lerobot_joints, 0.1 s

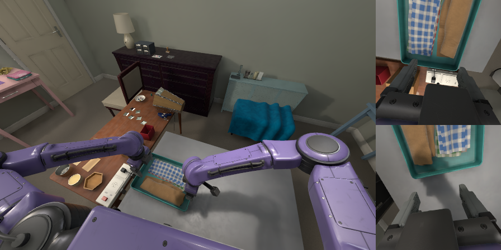R joints 93 11 67 117 -75 -81 49, 295 32 166, 0 0 -100, 99 -14 0, 83. L joints 93 86 65 138 -79 -90 -17, 331 289 188, 0 0 -100, -99 14 0, 83. Torso joints 841. Base. Camera 126 18 795, 64 15 -75, 23 -97 0
{"right_j1.pos": 92.8, "right_j2.pos": 10.6, "right_j3.pos": 66.9, "right_j4.pos": 117.3, "right_j5.pos": -75.2, "right_j6.pos": -81.2, "right_j7.pos": 49.2, "right_grip.pos": 88, "left_j1.pos": 93.3, "left_j2.pos": 85.8, "left_j3.pos": 65.4, "left_j4.pos": 137.8, "left_j5.pos": -79.3, "left_j6.pos": -90.1, "left_j7.pos": -17.2, "left_grip.pos": 89, "t1.pos": 841.4, "forward.pos": 0.0, "left.pos": 0.0, "turn_left.pos": 0.0}

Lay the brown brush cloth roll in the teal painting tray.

{"right_j1.pos": 95.1, "right_j2.pos": 18.6, "right_j3.pos": 65.8, "right_j4.pos": 123.6, "right_j5.pos": -75.3, "right_j6.pos": -81.4, "right_j7.pos": 47.1, "right_grip.pos": 88, "left_j1.pos": 95.2, "left_j2.pos": 86.6, "left_j3.pos": 66.9, "left_j4.pos": 137.0, "left_j5.pos": -75.5, "left_j6.pos": -92.6, "left_j7.pos": -18.4, "left_grip.pos": 89, "t1.pos": 841.6, "forward.pos": 0.1, "left.pos": 0.0, "turn_left.pos": 0.0}
